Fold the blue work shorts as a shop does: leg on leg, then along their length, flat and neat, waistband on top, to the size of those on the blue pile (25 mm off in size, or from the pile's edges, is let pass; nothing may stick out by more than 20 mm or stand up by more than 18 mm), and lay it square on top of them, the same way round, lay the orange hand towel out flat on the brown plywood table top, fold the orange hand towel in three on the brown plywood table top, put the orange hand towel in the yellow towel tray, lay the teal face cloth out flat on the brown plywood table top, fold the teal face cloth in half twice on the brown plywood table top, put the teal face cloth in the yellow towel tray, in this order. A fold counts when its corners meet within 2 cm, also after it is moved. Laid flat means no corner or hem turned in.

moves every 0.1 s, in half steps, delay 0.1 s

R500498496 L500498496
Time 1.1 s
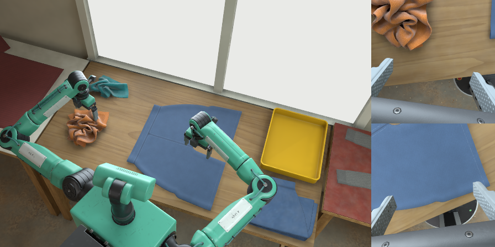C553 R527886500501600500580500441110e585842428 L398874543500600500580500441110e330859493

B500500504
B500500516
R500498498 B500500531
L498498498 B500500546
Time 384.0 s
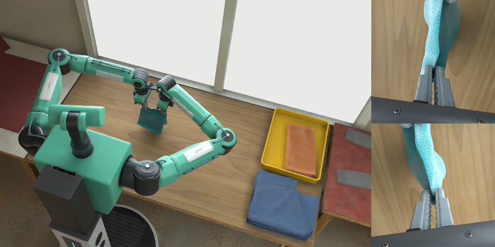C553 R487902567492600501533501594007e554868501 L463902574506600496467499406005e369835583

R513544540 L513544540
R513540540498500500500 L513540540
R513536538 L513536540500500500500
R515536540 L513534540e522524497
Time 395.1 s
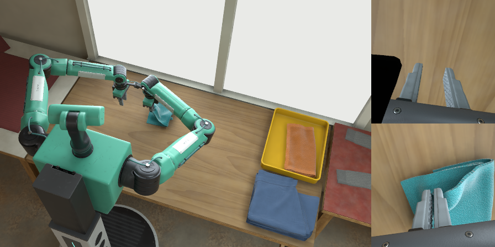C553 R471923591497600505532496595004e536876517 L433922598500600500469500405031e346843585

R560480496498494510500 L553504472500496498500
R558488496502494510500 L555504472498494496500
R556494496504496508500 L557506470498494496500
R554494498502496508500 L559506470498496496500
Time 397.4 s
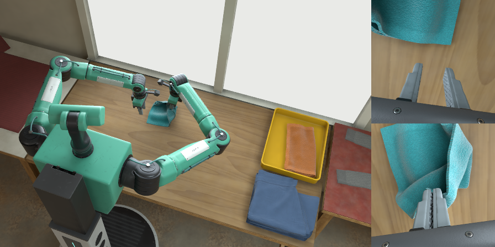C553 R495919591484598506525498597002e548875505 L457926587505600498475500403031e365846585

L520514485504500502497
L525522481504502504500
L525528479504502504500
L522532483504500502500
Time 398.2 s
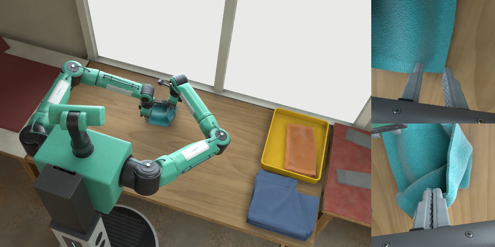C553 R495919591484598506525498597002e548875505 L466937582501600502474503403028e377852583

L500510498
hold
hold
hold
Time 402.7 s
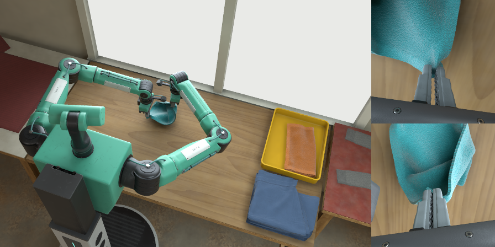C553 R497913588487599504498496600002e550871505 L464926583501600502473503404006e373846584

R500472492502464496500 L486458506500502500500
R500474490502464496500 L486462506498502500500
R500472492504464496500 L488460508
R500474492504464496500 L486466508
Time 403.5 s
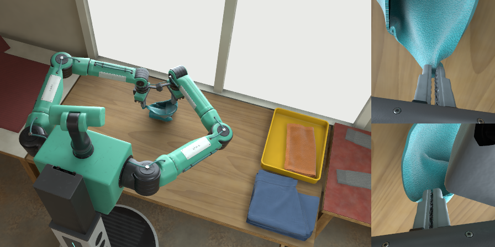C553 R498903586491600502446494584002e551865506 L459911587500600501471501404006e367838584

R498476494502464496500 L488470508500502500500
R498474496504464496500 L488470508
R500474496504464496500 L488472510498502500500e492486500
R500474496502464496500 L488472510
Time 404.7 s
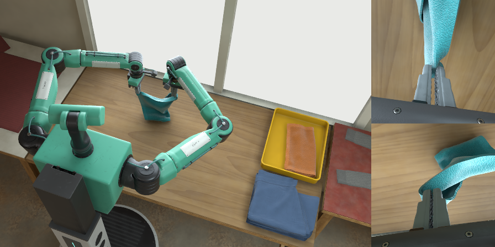C553 R498887585497600500402497519002e550854508 L452893595500600499469499405006e360830583

R500474502500464498500e496468506 L490470512e496486496
R500474504500464500500 L490472514
R500474506500464500500 L490470514502502500500
R502472506502464498500e492474508 L490470514
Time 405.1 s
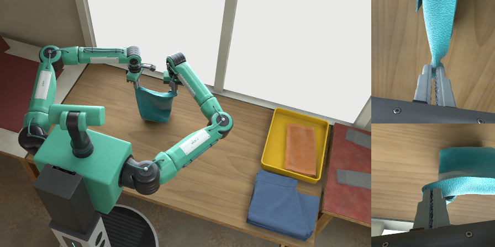C553 R499882587497600500400497492002e549849509 L451887598500600500468500405006e359827583

R500474504502462498500e496462502 L490470514
R500474504502462498500e494468504 L490472514
R500476504500464498500 L492472512500502500500
R500476504500464498500 L492474514
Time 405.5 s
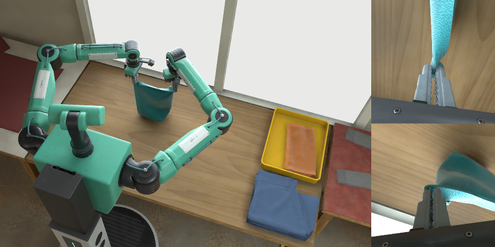C553 R499877588499600500406499465002e548842510 L449881602500600500467500406006e358824582

R502474506500464500500 L492472514
R500476506500464500500e492476504 L490474514
R500476504502464500500e492468504 L492474514
R500476506502464500500e492476504 L492474514
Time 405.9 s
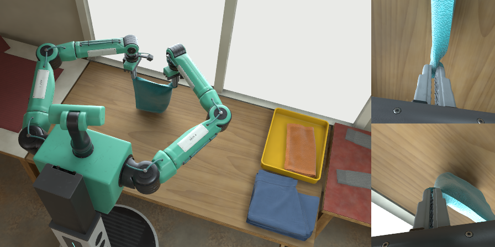C553 R500872589500600500419500442002e547837511 L448876605500600500467500406006e357823582

R500476506500464500500 L492474512
R502478508500464500500 L492474514
R502478508500464500500 L492476514
R502478508502464500500 L494476514
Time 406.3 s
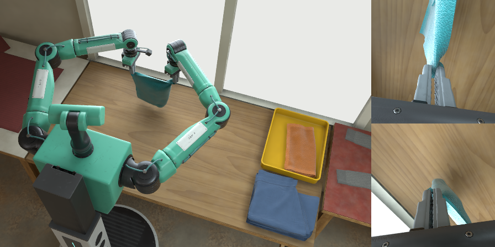C553 R500868591500600500437499422002e545835512 L446871609500600500467500406006e357821581

R500478508502462500500e488482508 L494476514
R500478508500464500500e486470506 L494476514
R500480506500470500500e486476508 L494480512
R500484506500476500500e488488508 L494484508
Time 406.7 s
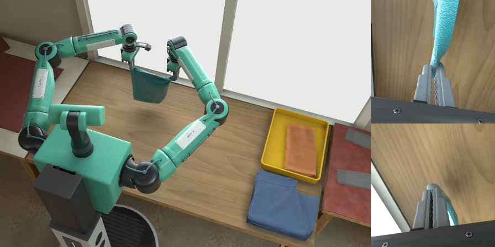C553 R501864593500600500459500409002e543830512 L445866612500600500467500406006e358820581

R502490502500484500500 L496490506
R502494500500490500500 L498492502
hold
R498498498
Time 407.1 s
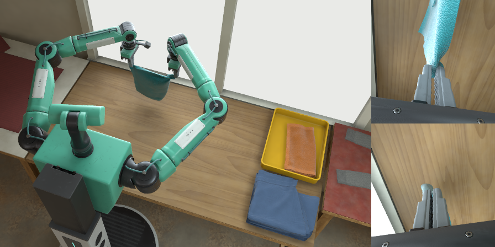C553 R501863594500600499467499406002e543829513 L445865613500600500467500406006e358819581

L500498498
hold
hold
hold
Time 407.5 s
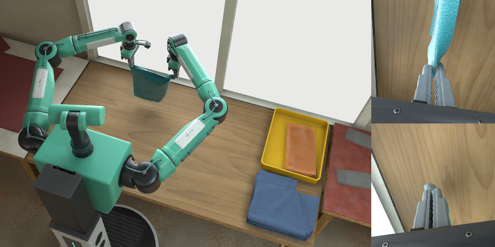C553 R501863594500600499466499406002e543829513 L445865613500600500467500406006e358819581

hold
hold
L498498498
hold
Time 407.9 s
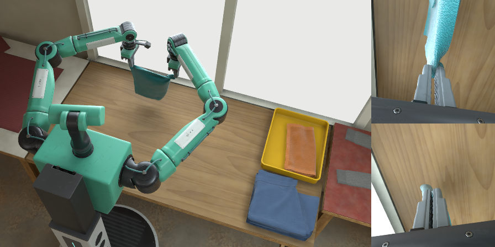C553 R501863594500600499466499406002e543829513 L445865613500600500467500406006e358819581

hold
hold
hold
hold
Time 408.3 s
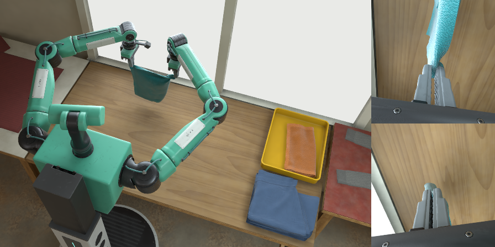C553 R501863594500600499466499406002e543829513 L445865613500600500467500406006e358819581

hold
hold
hold
hold
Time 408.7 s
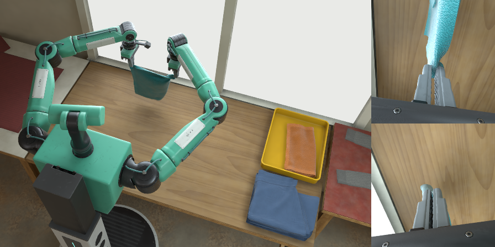C553 R501863594500600499466499406002e543829513 L445865613500600500467500406006e358819581

hold
hold
hold
hold
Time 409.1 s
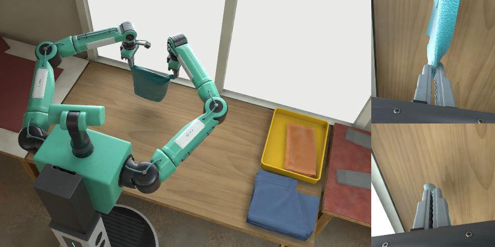C553 R501863594500600499466499406002e543829513 L445865613500600500467500406006e358819581

hold
hold
hold
hold
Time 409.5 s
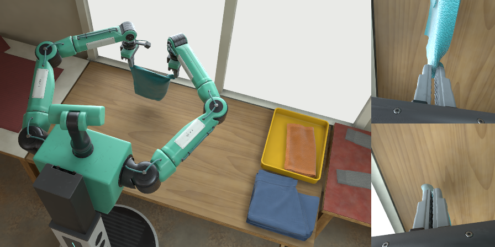C553 R501863594500600499466499406002e543829513 L445865613500600500467500406006e358819581

hold
hold
hold
hold
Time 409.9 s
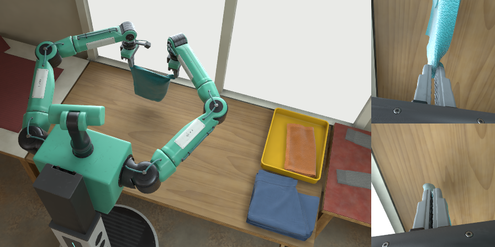C553 R501863594500600499466499406002e543829513 L445865613500600500467500406006e358819581

hold
hold
hold
hold
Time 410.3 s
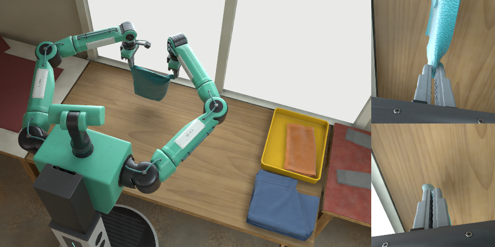C553 R501863594500600499466499406002e543829513 L445865613500600500467500406006e358819581

hold
hold
R498498498502502500500
R500498498502506500500
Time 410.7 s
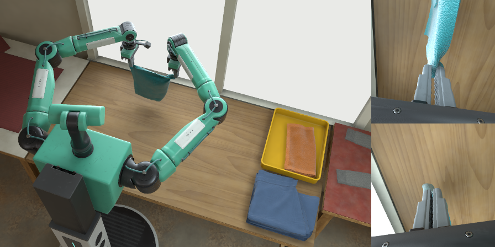C553 R501863594500600500466500406002e543829513 L445865613500600500467500406006e358819581

R500496498500512498500
R500496498500518498500 L498500498
R500496496500526500500
R500496496500532500500
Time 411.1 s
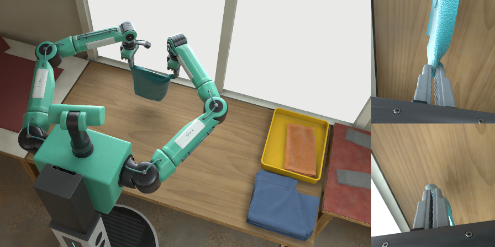C553 R501863594500600500454500411002e543829513 L445865613500600500467500406006e358819581

R502496496500534500500 L498500498
R502496498500536500500
R502496498500536500500
R500496496500536498500
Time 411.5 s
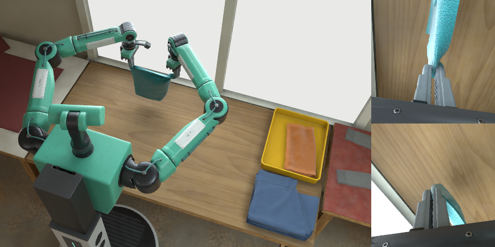C553 R502862594500600500432500426002e543828512 L445865613500600500467500406006e358819581

R500496496500536498500 L498500498
R500496496500536500500
R502498498500536500500 L496500498
R502498498500536500500
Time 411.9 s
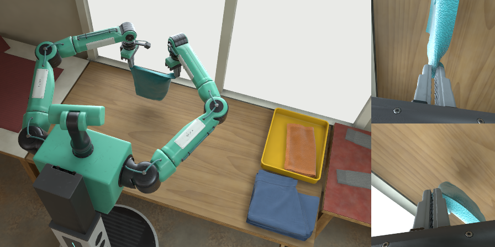C553 R502862594500600500415500447002e543828512 L445866613500600500467500406006e358820581

R500496496500536498500 L498500498
R500496496500534498500 L498500498
R502496496500534500500
R502496498500536500500
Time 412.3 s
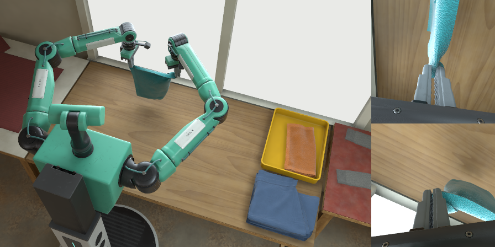C553 R503862594500600500405500470002e543827512 L445866613500600500467500406006e357820581

R502496498500536500500 L498500498
R500498496500536498500
R500498496500536498500 L496500500
R500496496500534500500
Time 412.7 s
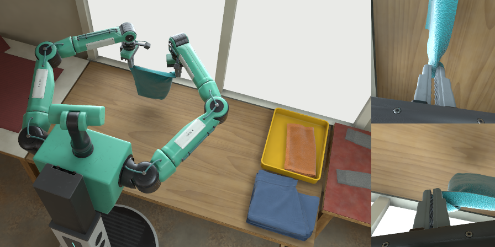C553 R503861593501600500400501497002e543826511 L444866613500600500467500406006e357820581

R500496498500530500500 L498500498
R500496498500524500500
R500496498500516500500
R500498496500508500500
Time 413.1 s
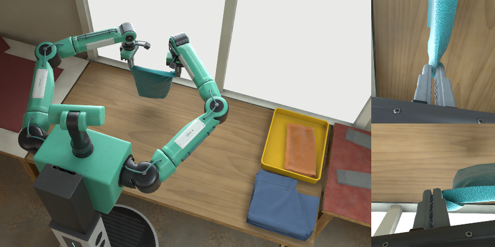C553 R503861594500600500401500514002e543826511 L445866614500600500467500406006e357820581

R500498496500504498500 L496498498
hold
hold
hold
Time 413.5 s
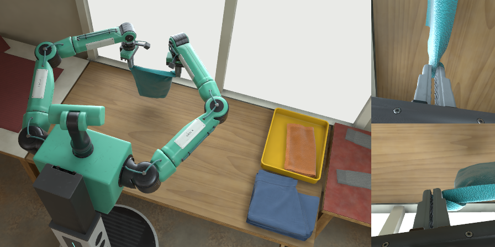C553 R503861593501600500401501516002e543826511 L444866614500600500467500406006e357820581

hold
hold
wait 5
R500498498500504500500
R500498498500508500500
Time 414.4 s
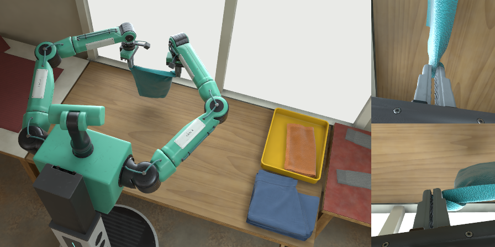C553 R503861593501600500401501517002e543826511 L444866614500600500467500406006e357820581

R498498498500514500500
R498498498500520500500
R498498498500526500500
R498498498500532498500
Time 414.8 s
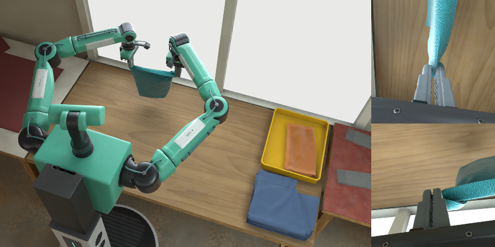C553 R503861593500600499405500530002e543826511 L444866614500600500467500406006e357820581

R498496498500536498500 L500498498
R498496498500536498500e494492502
R498498498500536500500
R498498498500536500500
